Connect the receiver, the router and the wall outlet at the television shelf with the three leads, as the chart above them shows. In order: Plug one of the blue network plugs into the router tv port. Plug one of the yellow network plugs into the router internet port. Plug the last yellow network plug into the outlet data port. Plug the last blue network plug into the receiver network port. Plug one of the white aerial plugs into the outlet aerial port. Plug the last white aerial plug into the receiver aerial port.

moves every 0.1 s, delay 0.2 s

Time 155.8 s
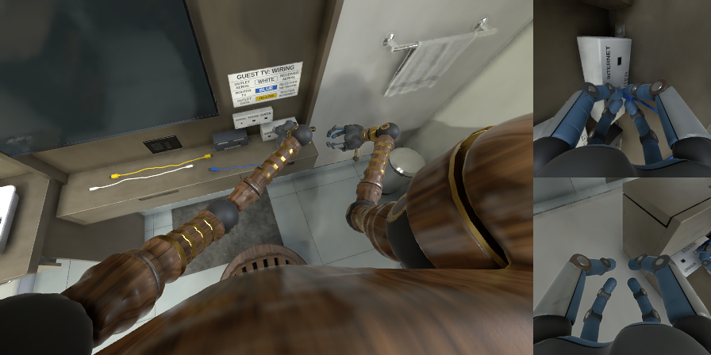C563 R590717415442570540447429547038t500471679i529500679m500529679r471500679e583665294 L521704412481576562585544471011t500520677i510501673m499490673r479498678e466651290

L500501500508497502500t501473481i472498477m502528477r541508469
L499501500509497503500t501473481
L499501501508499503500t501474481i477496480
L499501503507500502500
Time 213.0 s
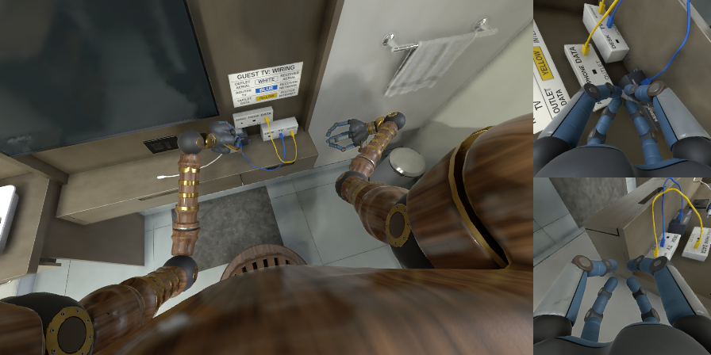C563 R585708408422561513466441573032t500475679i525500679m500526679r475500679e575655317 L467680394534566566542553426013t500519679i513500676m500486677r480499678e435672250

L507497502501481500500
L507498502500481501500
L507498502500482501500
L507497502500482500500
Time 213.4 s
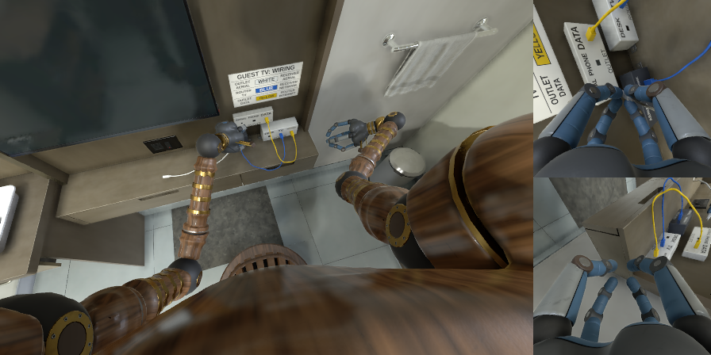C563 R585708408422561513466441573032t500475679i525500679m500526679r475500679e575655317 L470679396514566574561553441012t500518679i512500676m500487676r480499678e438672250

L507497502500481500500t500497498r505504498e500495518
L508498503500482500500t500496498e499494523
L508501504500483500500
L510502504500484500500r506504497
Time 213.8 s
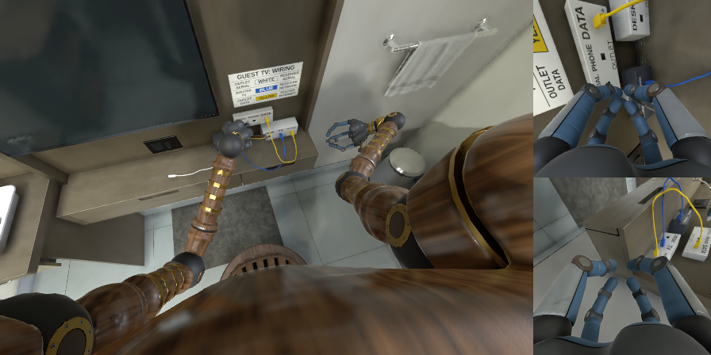C563 R585708408422561513466441573032t500475679i525500679m500526679r475500679e574656317 L472678397493566575575553460012t500518679i512500676m500487676r480499678e439670257

L508501503500488500500
L505500502500493500500
L502500500500496500500t500497498i501500500m500499500r504504498
Li502500501
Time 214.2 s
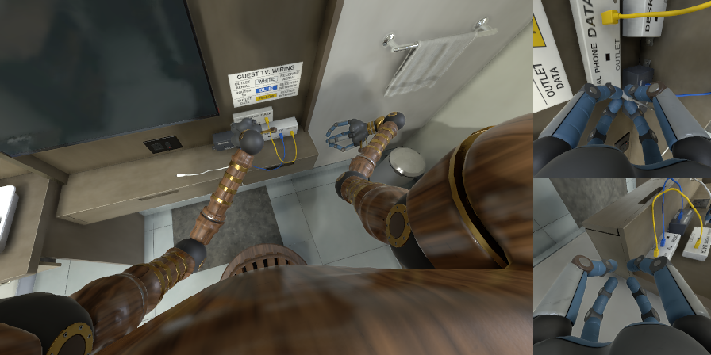C563 R584708408422561513466441573032t500475679i525500679m500526679r475500679e574655317 L476679399477566572581553477012t500518679i512500676m500487676r480499678e440667265

hold
Lm500499501
hold
L499499500
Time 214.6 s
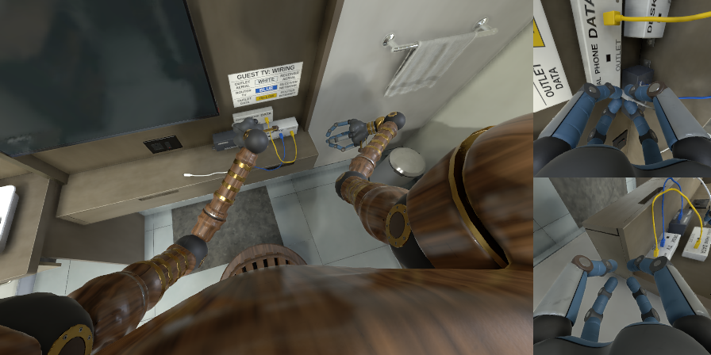C563 R584708408422561513466441573032t500475679i525500679m500526679r475500679e574655317 L476679399476566571582553478013t500519679i514500677m500486676r480499678e440667265

L498499504500501500500
L496499508500502500500
L495499510500503499500
L495499510
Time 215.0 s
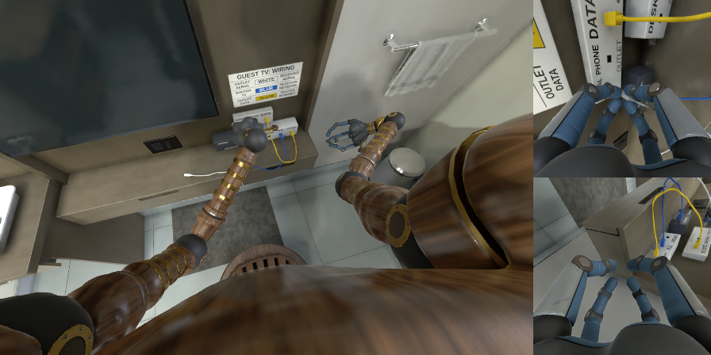C563 R584708408422561513466441573032t500475679i525500679m500526679r475500679e574655317 L475679401477566571581554477014t500519679i514500677m500485677r480499678e440667267

L496499507
L498499505500501500500
L499499504
L499499504
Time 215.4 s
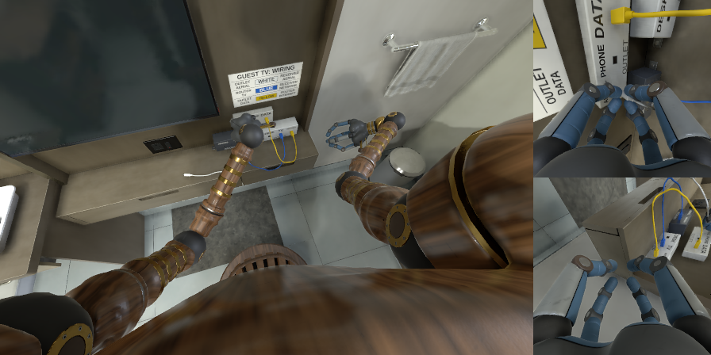C563 R585708408422561513466441573032t500475679i525500679m500526679r475500679e574655317 L474679406479566572581553475014t500519679i514500677m500485677r480499678e439666269

hold
L498498501501500500500
L498499501
Li499500500m500501499r505502498
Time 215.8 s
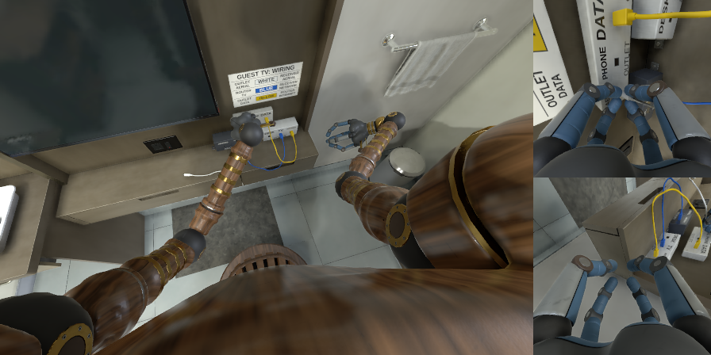C563 R584708408422561513466441573032t500475679i525500679m500526679r475500679e574656317 L474679406479566572581553475014t500519679i514500677m500485677r479500679e439666270

Lt500495498i498500499r506502497
Lm500502499r507502497
Lt500489494i490500494m500509494r515502492
L499499500504498501500t500479487i477500484m500523484r529502481
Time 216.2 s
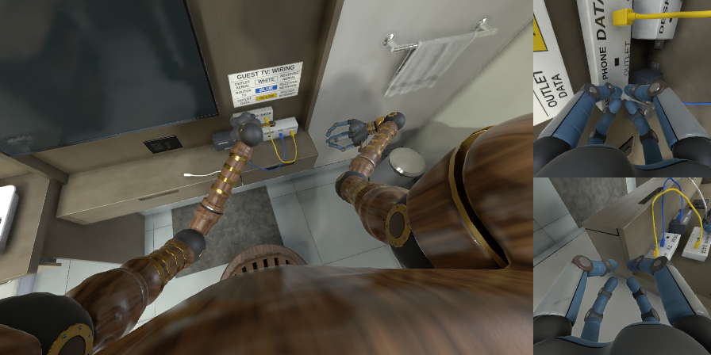C563 R584708408422561513466441573032t500475679i525500679m500526679r475500679e574655317 L474680406479566572581553475013t500519679i513500676m500486676r480500678e439666270

L499499500507497502500t500470479i465499472m501535472r542502468
L499499501507497502500t500471479i468498473m503532473r541505467
L499499502506498502500i470497474r540506468
L498500503505499502500m503530475
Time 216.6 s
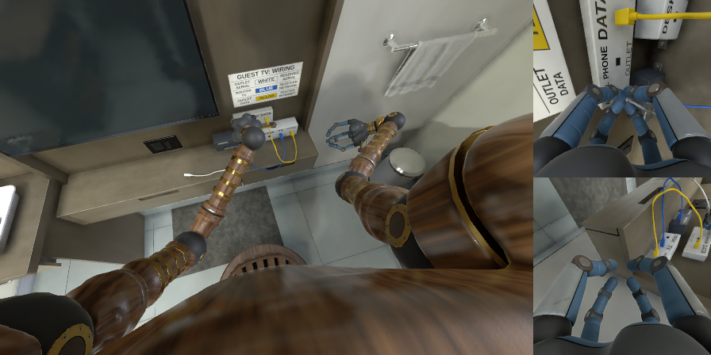C563 R584708408422561513466441573032t500475679i525500679m500526679r475500679e574655317 L474679407476561576581556481003t500516677i505503672m497493672r483496676e440667268

R499499499 L498500504505500501500
Li471497475r540507469
hold
hold
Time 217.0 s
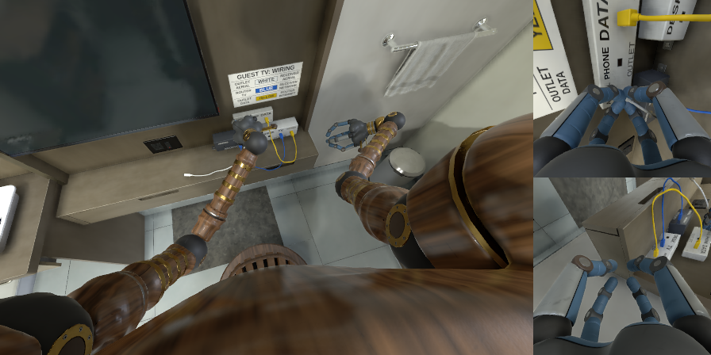C563 R584708408422561513466441573032t500475679i525500679m500526679r475500679e574655318 L474680407474557578580558485003t500516677i505503672m497493672r483497676e440667266

hold
L496499504503502501500
L496499505504503501500
L496499506
L496499507502501500500r540508469
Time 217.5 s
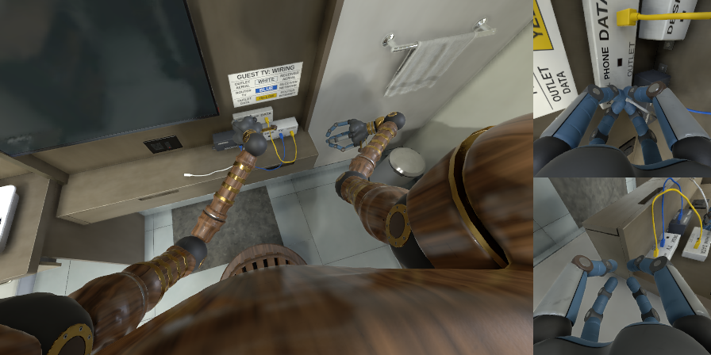C563 R584708408422561513466441573032t500475679i525500679m500526679r475500679e574655318 L474680407475555580579559484003t500516677i505503672m496493672r483497676e440668264

L495499509r540503468
L495498510
hold
hold
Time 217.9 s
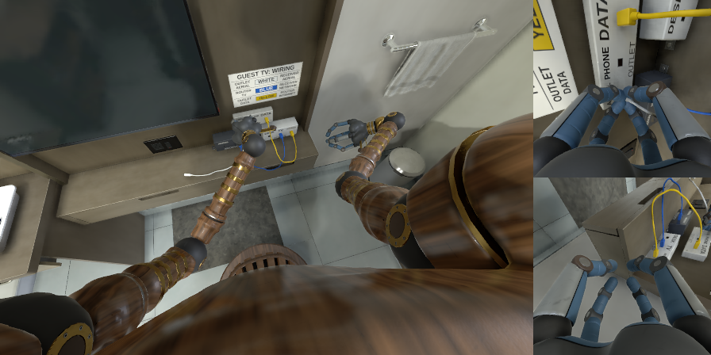C563 R584708409422561513466441573032t500475679i525500679m500526679r475500679e574655318 L474680409476554580579559484003t500516677i505503672m496493672r483497676e440668265

hold
L498499502501500500500t500478486i478497482m503523482r532503478
R499499499 L499499498500500500500t500492496i492499495m501509495r512501494
R495497496 L500499498t500501500i501500500m499500500r499500500
R490495492 Lt500501500m500499500
R481492486 L499499498t500502499i501500499m500498499r499501499
